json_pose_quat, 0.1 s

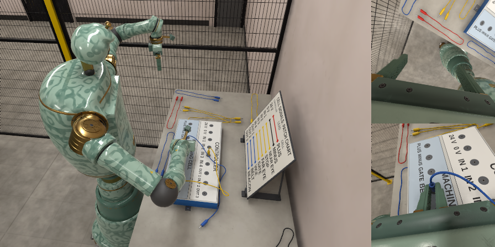R 398 17 79, 20 75 -63, 97 -25 1, 11. L 301 407 326, 0 0 -100, 0 -100 0, 110. Base. Camera 309 -888 1024, 7 74 -67, 99 -12 -2
{"right": {"position": [0.398, 0.017, 0.079], "rotation": [0.259, -0.715, -0.553, -0.341], "gripper": 0.011}, "left": {"position": [0.301, 0.407, 0.326], "rotation": [0.000, -1.000, 0.000, 0.000], "gripper": 0.110}, "base": [0.000, 0.000, 0.000]}

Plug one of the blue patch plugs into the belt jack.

{"right": {"position": [0.397, 0.016, 0.073], "rotation": [0.254, -0.718, -0.555, -0.334], "gripper": 0.000}, "left": {"position": [0.302, 0.407, 0.326]}}
